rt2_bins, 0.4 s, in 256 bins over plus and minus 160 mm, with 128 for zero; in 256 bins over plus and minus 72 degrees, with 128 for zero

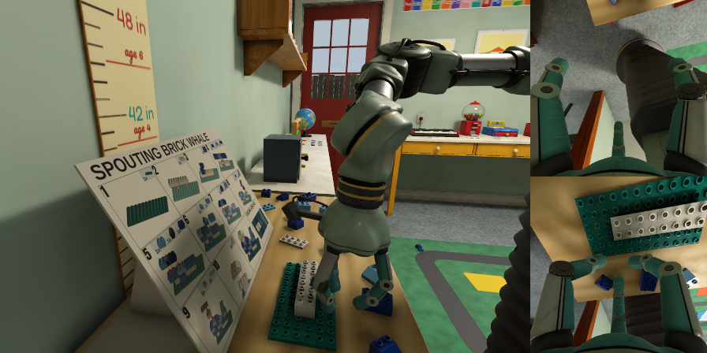R 558 0 55, 7 -1 -100, -79 -62 -5, 36, tips 0 -29 146, 21 12 145, -21 12 145. L 345 113 325, 0 0 -100, 10 -100 0, 142, tips 0 82 147, 71 -41 147, -71 -41 147. Base. Camera 676 350 334, -1 -96 -27, -100 1 0

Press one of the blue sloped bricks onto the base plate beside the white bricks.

0 108 152 127 127 132 193 172 128 128 128 128 128 128 128 128 128 128 128 128 128 128 128 0 128 128 128 128 128 128 128 128 128 128 128 128
